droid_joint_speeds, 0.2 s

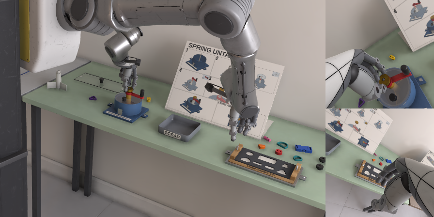R joints -21 110 -35 111 -39 -7 140, 408 -545 199, 0 0 -100, 100 0 0, 43, tips 14 21 134, 25 80 135, 6 80 135, -11 43 71. L joints 76 26 -98 98 -139 83 -59, 545 31 105, 0 1 -100, -94 -35 0, 15, tips 16 -35 133, 33 -70 136, 9 -63 133, -11 -46 60. Torso joints 847. Base. Camera -845 -1128 930, 73 51 -45, 61 -78 11

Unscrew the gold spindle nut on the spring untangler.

[0.00, 0.00, 0.00, 0.00, 0.02, 0.00, -0.02, 0.58, 0.000, 0.000, 0.000, 0.000, 0.000, 0.000, 0.000, 0.000, 0.000, 0.000, 0.000, 0.000, 0.01, 0.04, 0.01, -0.02, 0.02, -0.05, -0.04, 0.98, -0.022, 0.171, 0.094, 0.052, -0.098, 0.040, 0.015, -0.072, 0.037, 0.000, 0.000, 0.000, 0.000, 0.000, 0.000, 0.00]
